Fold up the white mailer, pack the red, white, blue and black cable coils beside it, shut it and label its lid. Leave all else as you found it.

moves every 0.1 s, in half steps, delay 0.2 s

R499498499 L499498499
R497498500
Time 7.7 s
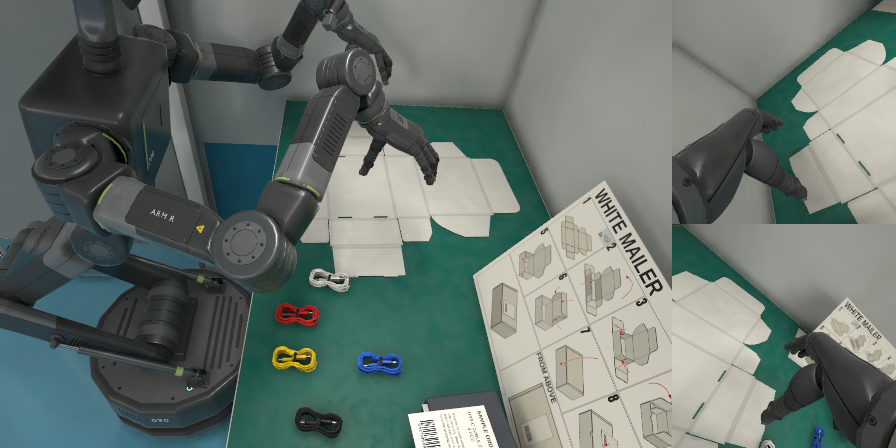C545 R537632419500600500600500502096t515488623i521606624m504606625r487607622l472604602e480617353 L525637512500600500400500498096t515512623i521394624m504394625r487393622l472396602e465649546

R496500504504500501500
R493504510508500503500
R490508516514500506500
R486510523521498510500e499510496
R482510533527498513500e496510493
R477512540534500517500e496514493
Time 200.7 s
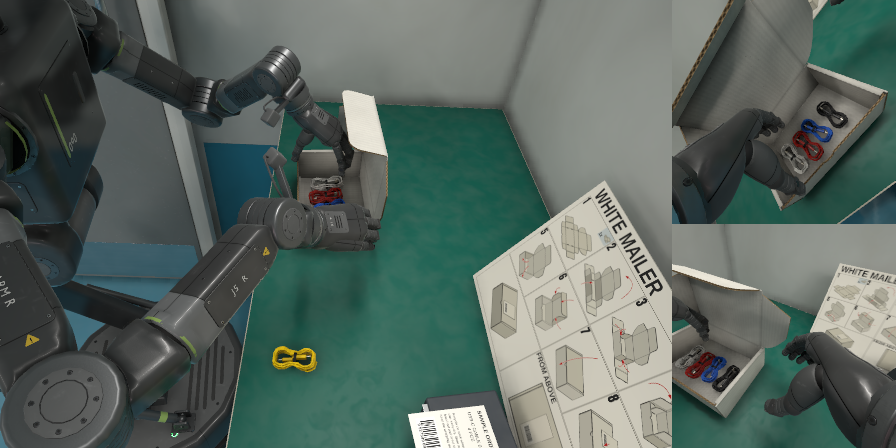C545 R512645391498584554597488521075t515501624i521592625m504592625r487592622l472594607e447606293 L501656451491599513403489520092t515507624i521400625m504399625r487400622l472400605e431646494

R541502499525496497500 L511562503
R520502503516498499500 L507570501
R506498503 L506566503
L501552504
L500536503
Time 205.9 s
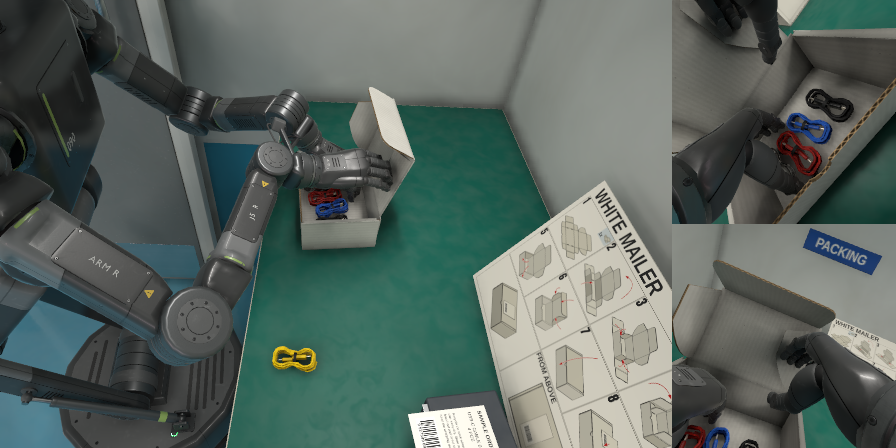C545 R524647428548580536585447503054t515512624i521581625m504581625r487582622l472583609e459636335 L507677452497599512402495520092t515507624i521400626m504399626r487400622l472400605e424652493

R417502428510486518500i500502500 L493488501i500499500m500495500
R408502442507488516500m500501500 L493450501501502513500
R402486470e468496450 L493414501
R401462494e492498489 L489394500500502503500m500504499
R438430523e530490530 L462404504m500505499
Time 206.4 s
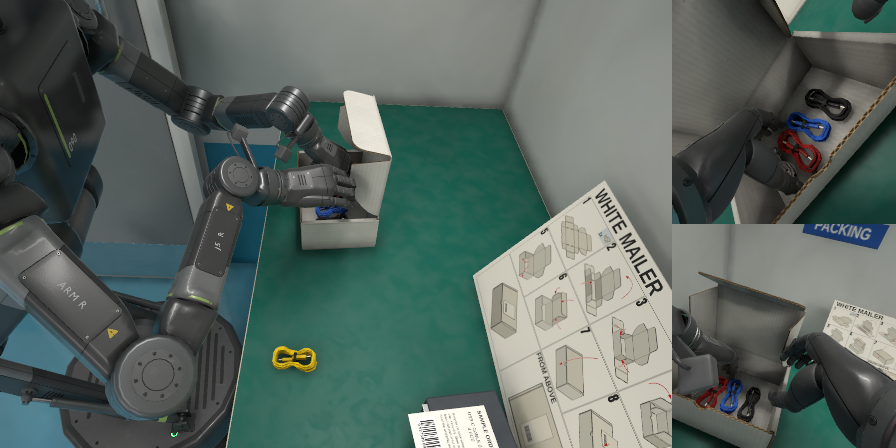C545 R503646415530583547592462508050t515515624i521580625m504580625r487581622l472583609e451635315 L506674452493599513402491520095t515507624i521400625m504395626r487400622l472400605e426651494

R486404542e562472565 L434420510500498497500
R532390558492500508500e590444593 L409434531499488490500m500502500
R555390564482502518500e597420612 L402446555496476482500
R569396567473504527500e593398625 L416458589494468475500
R576404568467504532500 L443470610494464472500
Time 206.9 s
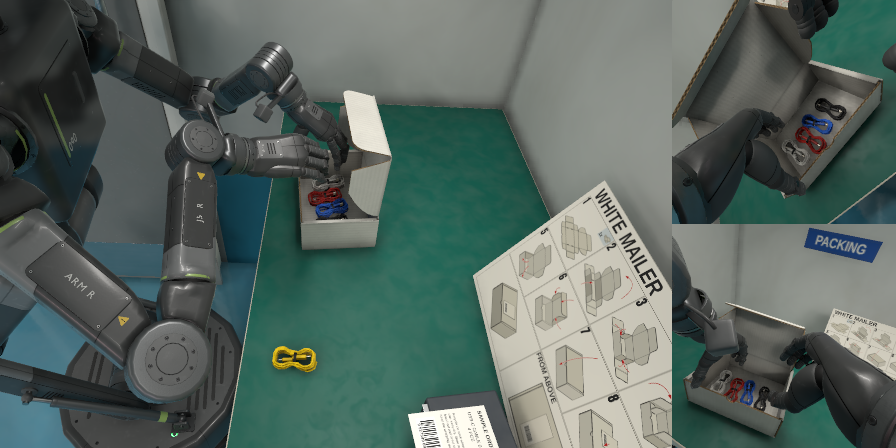C545 R494630420528584546593464509051t515514624i521580625m504580625r487581622l472583609e459630323 L496652454495599512402493519092t515507624i521400625m504399625r487400622l472400605e428647497

R581420564467504535500 L480480619494464472500
R583434561469504534500e538372606 L510488612494468475500
R582456551472504528500e523366588 L531492596496472476500
R582478543476504524500e507390578 L541496578496474479500
R578498535479504521500 L548498565497476480500
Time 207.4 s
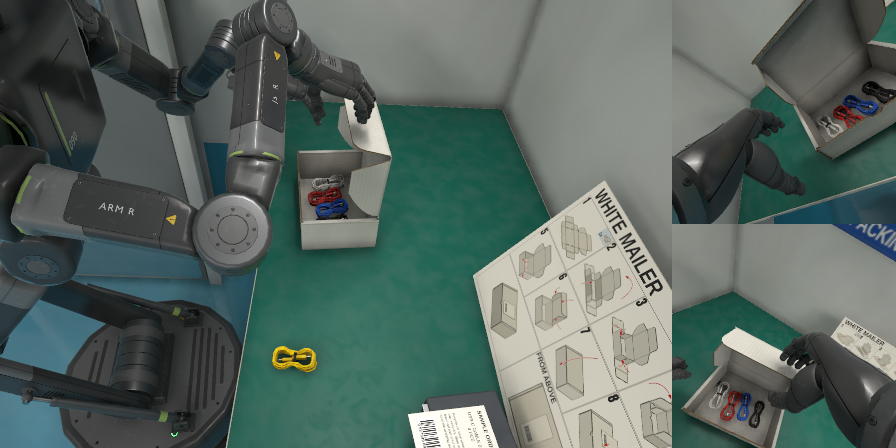C545 R511609435504597523599493512051t515514624i521580625m504580625r487581622l472583609e476603352 L486646479515599508402515491092t515507624i521400625m504400625r487400622l472400605e408650512

R572516530479504521500 L558498558497480483500
R564538524479504521500e479450600 L581500558499486487500
R551550514482504518500e476462589 L600500555500490492500
R534534503489504508500e480478551 L617500547
L613498531
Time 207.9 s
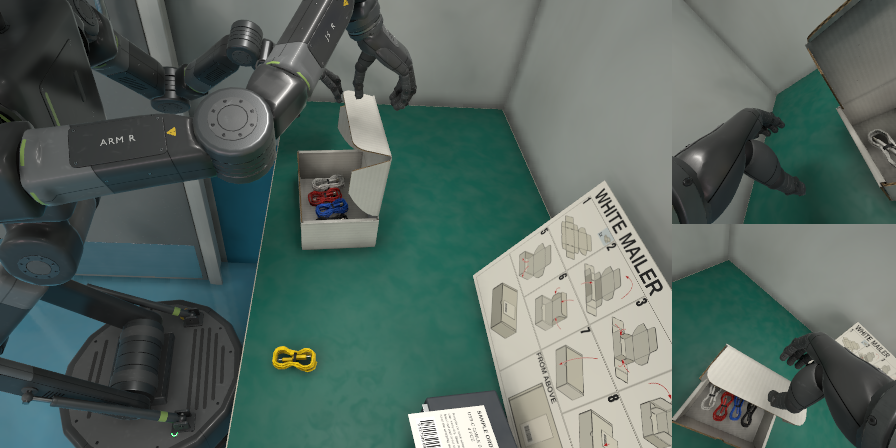C545 R528609444483599503598516509051t515514624i521580625m504580625r487581622l472583609e475583375 L500645496528596509408529473092t515507624i521400625m504400625r487400622l472400605e405650513

L585496514
L549496504
L520496500
R496500499
hold
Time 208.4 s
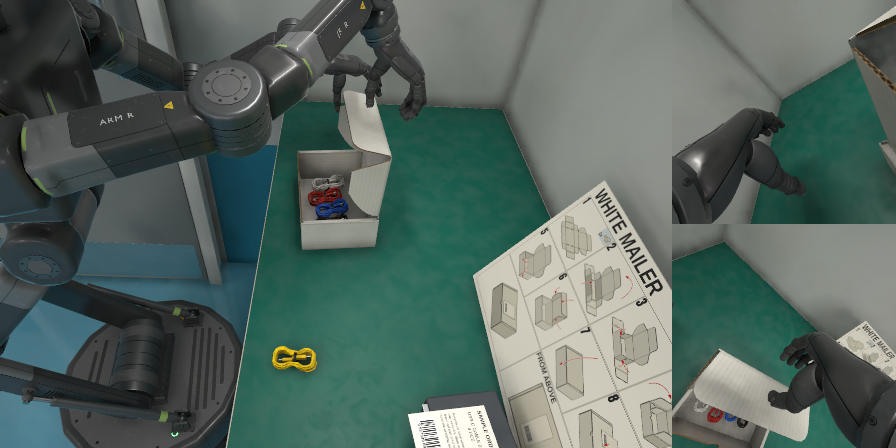C545 R533614444479598499598521506051t515514624i521580625m504580625r487581622l472583609e473580381 L523646504528595510409530471092t515507624i521400625m504400625r487400622l472400605e420645510

L499498496
hold
hold
hold
R494496494 L496496496
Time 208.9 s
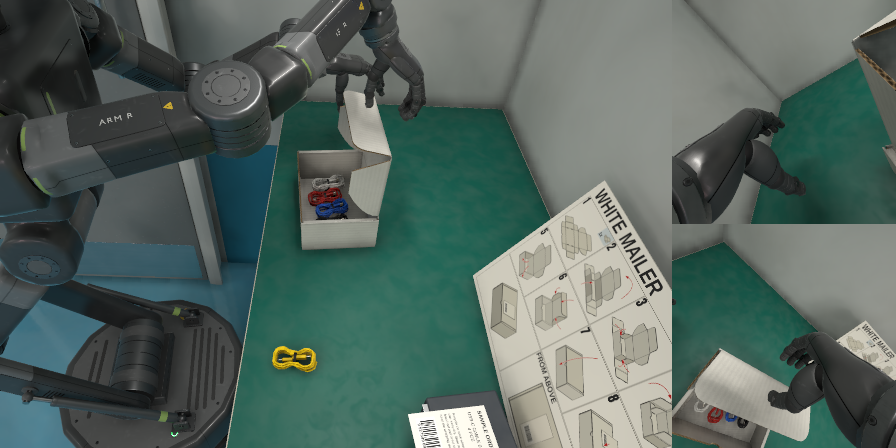C545 R532614445479598499598521506051t515514624i521580625m504580625r487581622l472583609e473580381 L524646504529595510409531471092t515507624i521400625m504400625r487400622l472400605e421645509

R493496493 L493496496
R493496493
L497496497
hold
hold
